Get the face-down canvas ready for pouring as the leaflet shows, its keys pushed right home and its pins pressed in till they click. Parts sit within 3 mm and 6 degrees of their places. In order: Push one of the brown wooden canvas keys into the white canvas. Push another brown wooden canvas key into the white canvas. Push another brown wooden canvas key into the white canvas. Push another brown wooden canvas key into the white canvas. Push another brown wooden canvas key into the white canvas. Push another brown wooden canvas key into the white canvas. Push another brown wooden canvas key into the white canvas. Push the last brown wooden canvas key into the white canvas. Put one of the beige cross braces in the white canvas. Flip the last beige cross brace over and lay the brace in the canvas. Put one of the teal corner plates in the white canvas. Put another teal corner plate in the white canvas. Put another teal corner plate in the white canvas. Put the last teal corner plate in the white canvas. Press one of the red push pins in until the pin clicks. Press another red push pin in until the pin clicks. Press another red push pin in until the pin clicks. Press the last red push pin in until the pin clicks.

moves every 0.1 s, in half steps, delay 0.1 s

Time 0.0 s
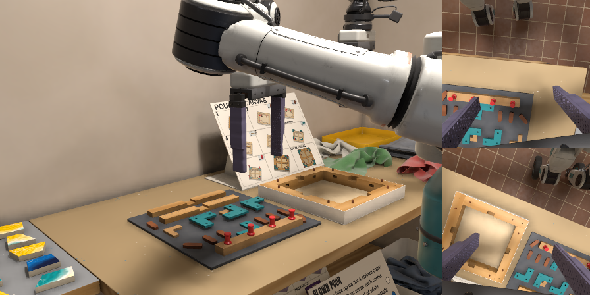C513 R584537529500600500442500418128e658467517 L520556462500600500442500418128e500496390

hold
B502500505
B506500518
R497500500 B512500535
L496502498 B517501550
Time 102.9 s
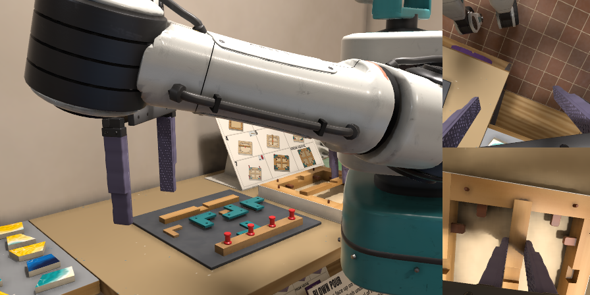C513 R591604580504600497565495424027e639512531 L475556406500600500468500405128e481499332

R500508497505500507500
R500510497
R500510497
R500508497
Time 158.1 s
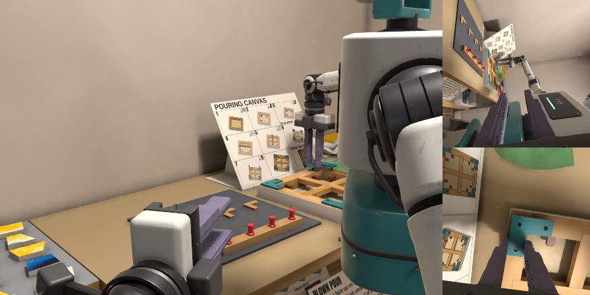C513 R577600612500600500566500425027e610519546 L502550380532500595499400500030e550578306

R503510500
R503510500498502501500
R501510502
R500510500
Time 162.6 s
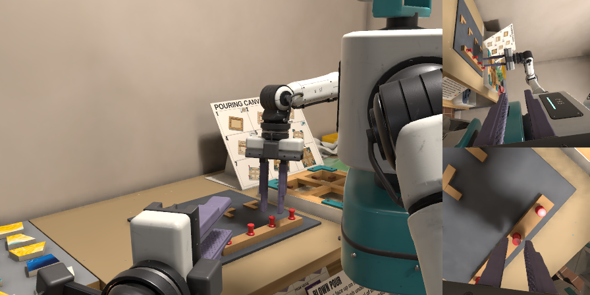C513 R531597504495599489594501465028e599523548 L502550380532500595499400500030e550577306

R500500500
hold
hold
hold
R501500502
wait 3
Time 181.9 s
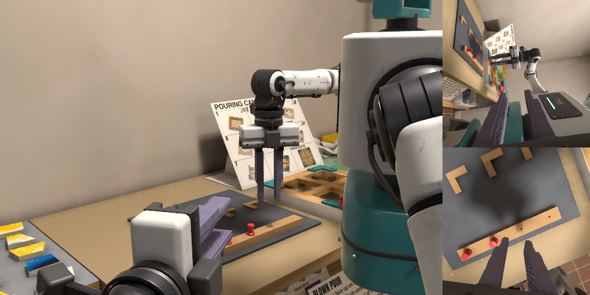C513 R524589497501600500599499514027e580526547 L502550380532500595499400500030e550578306

R455534468498494501500
R476542483
R490536493
R497522500
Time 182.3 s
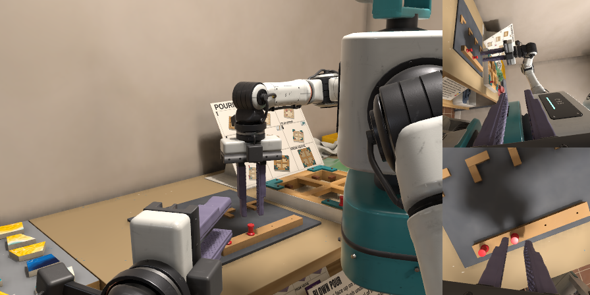C513 R518596493501600500599499517027e571531545 L502550380532500595499400500030e550577306

hold
R501502502
hold
hold
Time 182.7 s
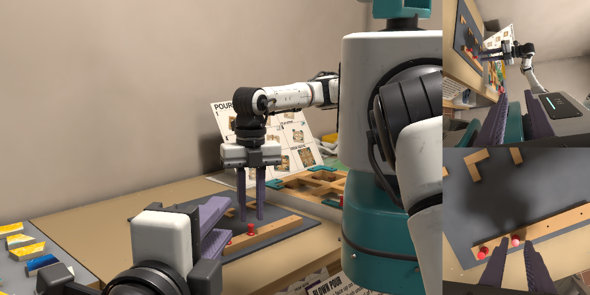C513 R518597493500600499599500517027e572531545 L502550380532500595499400500030e550577306

R500508500
R500518500
R499530498
R497534500
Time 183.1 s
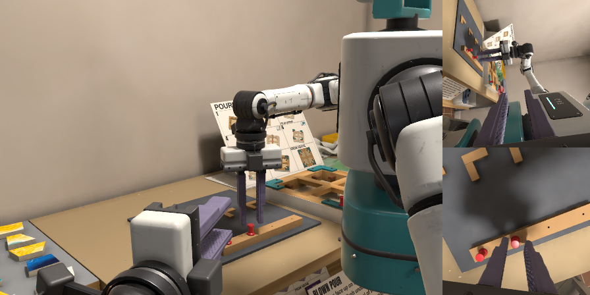C513 R518601493500600499599500517027e572533545 L502550380532500595499400500030e550577306

R500526500
R500516500501498502500
hold
R499502498500500500500
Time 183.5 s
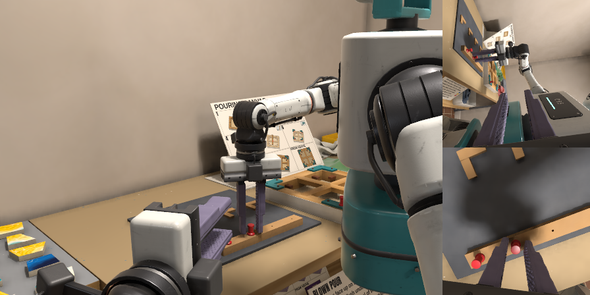C513 R517605493500600500598500518027e572534545 L502550380532500595499400500030e550577306

hold
R500500500500500500472
hold
hold
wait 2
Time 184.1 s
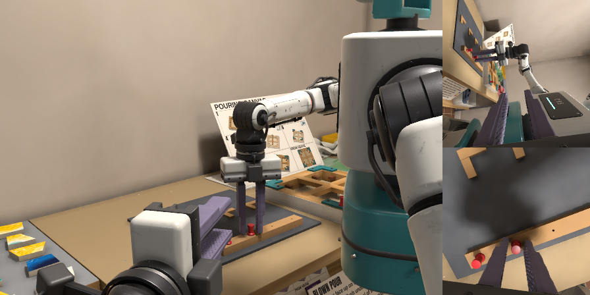C513 R517605493500600500598500517019e572534545 L502550380532500595499400500030e550577306

hold
hold
hold
R500490500
R500478500
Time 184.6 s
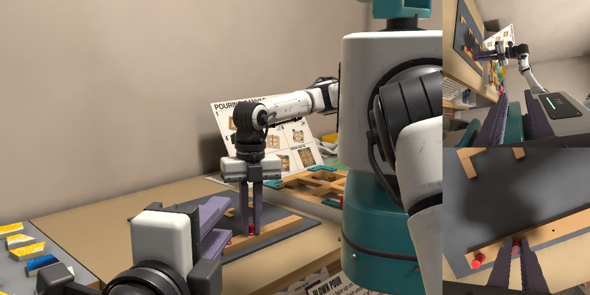C513 R517604493500600500598500517014e572534545 L502550380532500595499400500030e550577306

R500460500
R501448504
R505450521
R510462542
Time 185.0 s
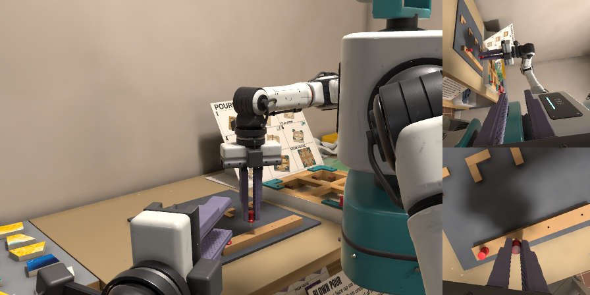C513 R518595495500600500598500517014e573530546 L502550380532500595499400500030e550577306

R516478567
R519492589
R522498600
R524500603
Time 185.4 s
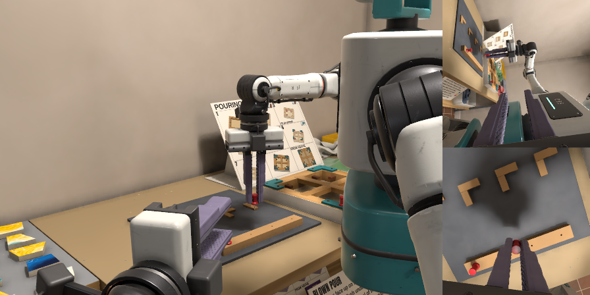C513 R521592512500600499598500517014e588526548 L502550380532500595499400500030e550577306

R524500603502498499500
R521500603
R521500603
R523500602
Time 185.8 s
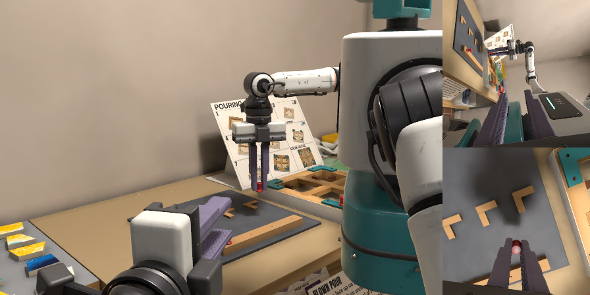C513 R526592535501600499598500518014e600522548 L502550380532500595499400500030e550577306

R523500602
R523500602
R523500602
R523502602503498500500
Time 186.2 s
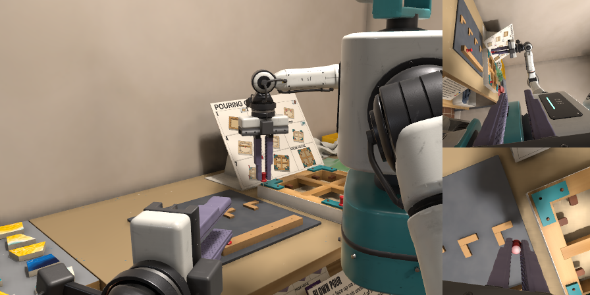C513 R531592557500600499598500518014e605520547 L502550380532500595499400500030e550577306

R520506591
R517512576
R510516549
R505516524
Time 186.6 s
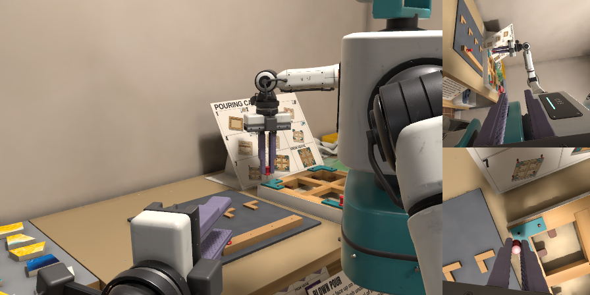C513 R535594573500600500598500519014e605521547 L502550380532500595499400500030e550577306

R500510507
hold
hold
hold
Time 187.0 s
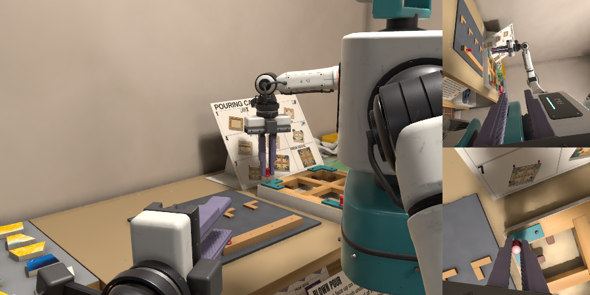C513 R535595574500600500598500519014e604521547 L502550380532500595499400500030e550577306

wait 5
R498504501
R498510501498500501500
R500514500
R500512500
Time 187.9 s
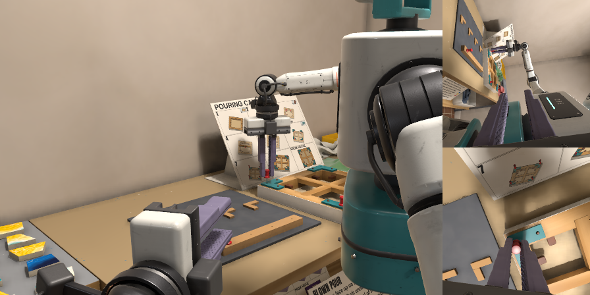C513 R535597574500600500598500519014e604521547 L502550380532500595499400500030e550577306

R500512500
R498516501
R498520501
R500520500
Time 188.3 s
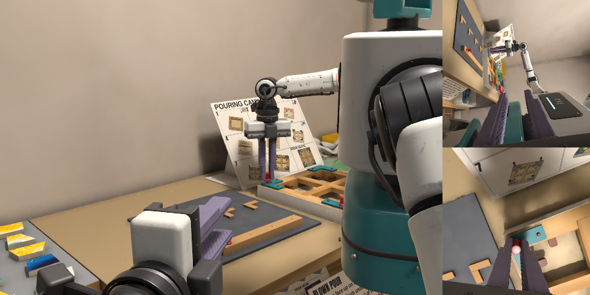C513 R535599574500600500598500519014e604522547 L502550380532500595499400500030e550577306

R500520500
R500524500
R500526500
R500522500
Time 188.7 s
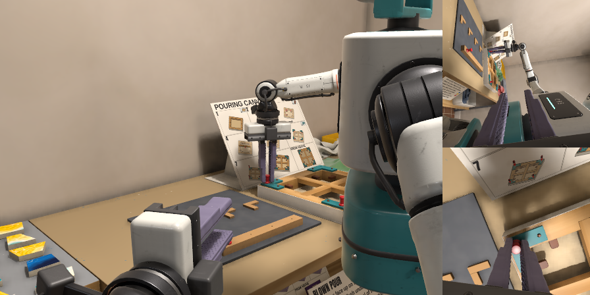C513 R535601575499600500598501519014e604522547 L502550380532500595499400500030e550577306

R500514500
R500510500
R500504500
R500500500
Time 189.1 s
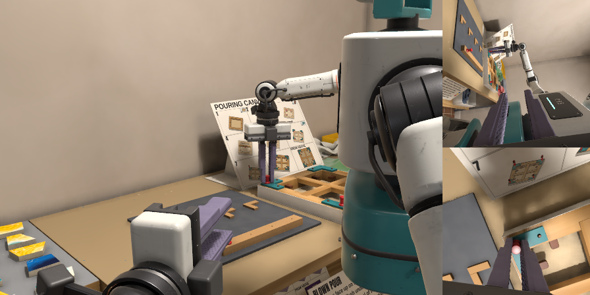C513 R535601575500600500598500519014e604522547 L502550380532500595499400500030e550578306

hold
hold
R500500500500500500514
hold
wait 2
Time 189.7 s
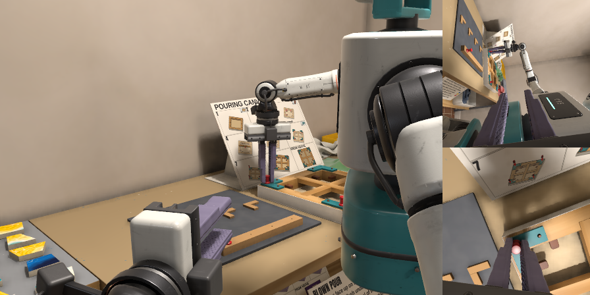C513 R535601575500600500598500519025e604522547 L502550380532500595499400500030e550577306

hold
hold
R500498500
R500490500
R499478498
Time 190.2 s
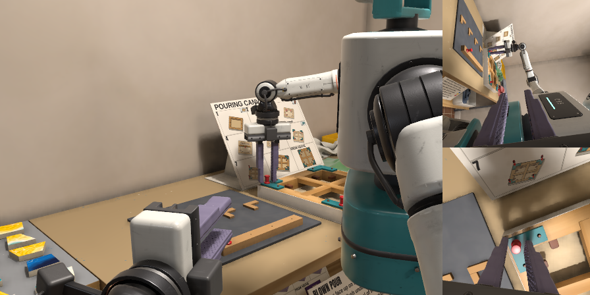C513 R535600575500600500598500519028e604522547 L502550380532500595499400500030e550577306

R498462497
R498448490
R490452468
R481466445
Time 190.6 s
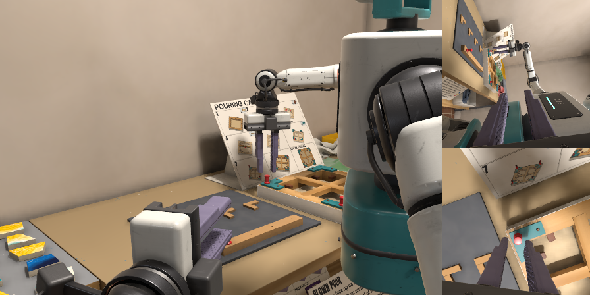C513 R534590571499600500598501519028e605520547 L502550380532500595499400500030e550577306

R474484425499500498500
R469496411
R468500405e479502505
R468500405500502500500e475500506
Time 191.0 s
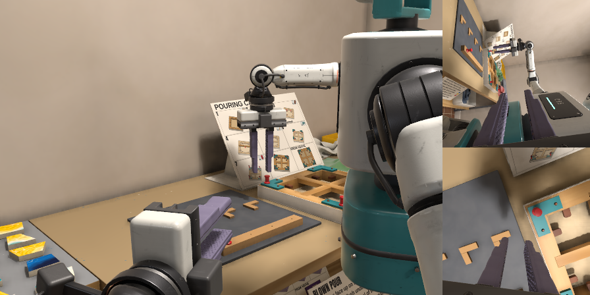C513 R527588553500600500598500519028e602521547 L502550380532500595499400500030e550577306

R468500405
R468502405
R468500405
R469500404
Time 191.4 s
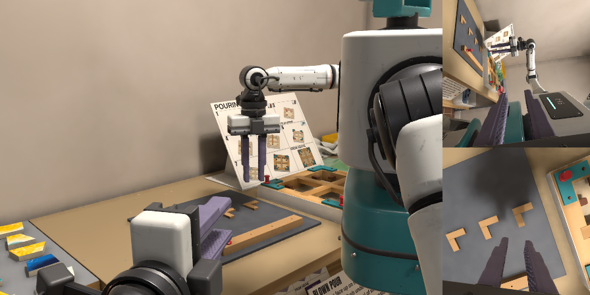C513 R520588532500600501598500518028e594523548 L502550380532500595499400500030e550577306

R468500405
R469500407497502500500e434508497
R469500407e429508494
R468500405
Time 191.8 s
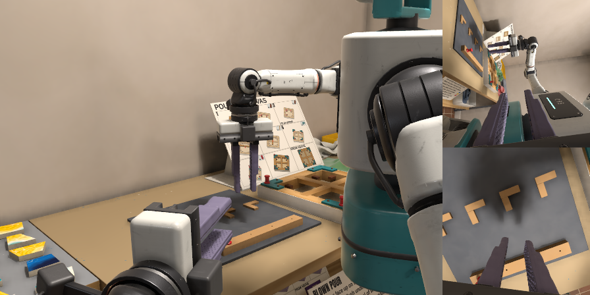C513 R514588512500600500598500517028e579526547 L502550380532500595499400500030e550578306

R468500405
R469502407
R470504409
R473510416
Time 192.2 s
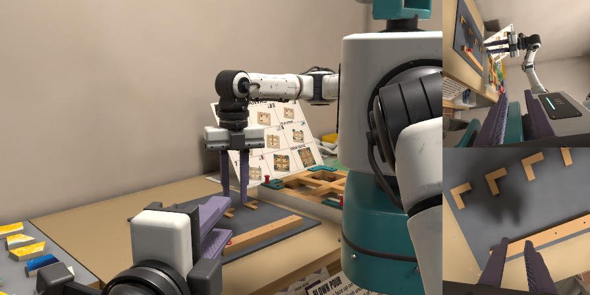C513 R507588491500600500598500517028e561529542 L502550380532500595499400500030e550578306

R479524439
R487538460
R495538482498502501500
R498530494
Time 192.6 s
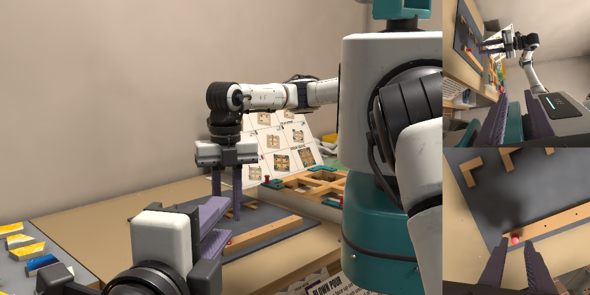C513 R504595481500600500599500517028e553534538 L502550380532500595499400500030e550578306

R500518500
hold
hold
hold
R500508500
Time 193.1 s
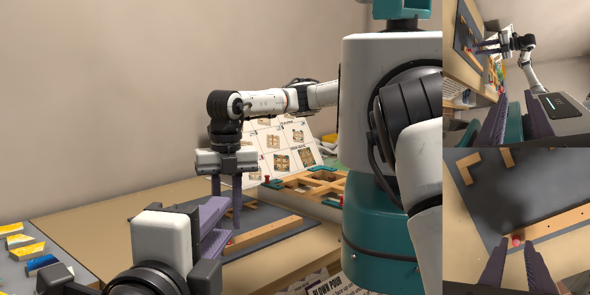C513 R504597481500600499599500516028e554535538 L502550380532500595499400500030e550578306

R500518500
R500528500503498500500
R500532500
R500526500
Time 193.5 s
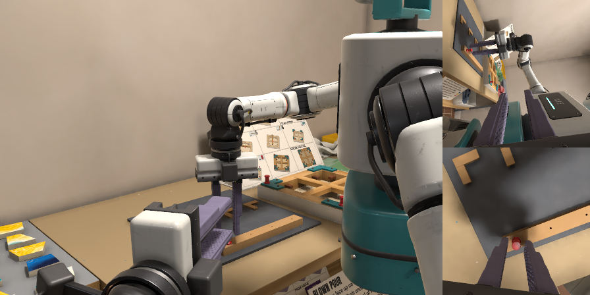C513 R504603481500600501598500517028e554537537 L502550380532500595499400500030e550578306

R500516500
R500508500
hold
hold
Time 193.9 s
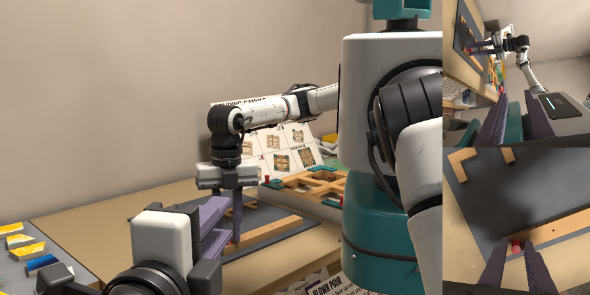C513 R504605481500600500598500517028e554538537 L502550380532500595499400500030e550578306

R500498500500500500471
hold
R500500500
hold
hold
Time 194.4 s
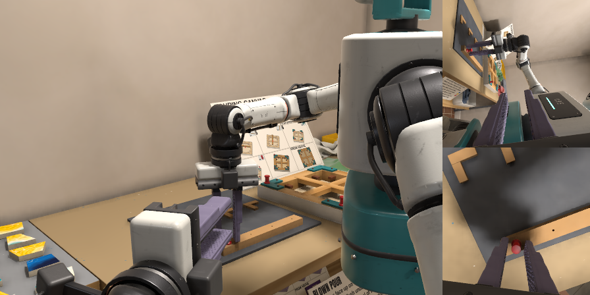C513 R504605481500600500598500517015e554538537 L502550380532500595499400500030e550578306

hold
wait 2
R500490500
R500480500
R500462500e499480506
